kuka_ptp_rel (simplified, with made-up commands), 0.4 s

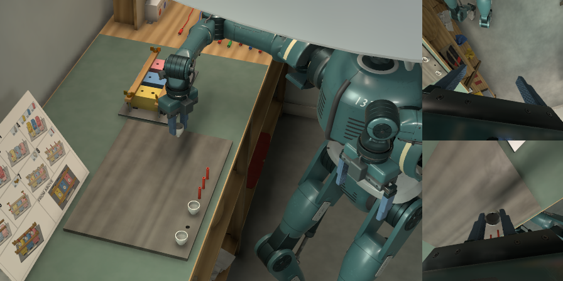R joints 65 75 -61 116 -94 97 118, 387 -351 121, 0 0 -100, -98 -19 0, 31. L joints -10 129 39 116 -44 92 -136, 323 263 345, 0 0 -100, 0 100 0, 110. Torso joints 401. Base. Camera 1153 849 1336, -44 -60 -66, -82 57 4

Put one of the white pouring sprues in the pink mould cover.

R: PTP_REL {A1 -4.75, A2 18.73, A3 0.09, A4 -0.95, A5 5.04, A6 -8.20, A7 -21.90}
R: GRIP(26.4)
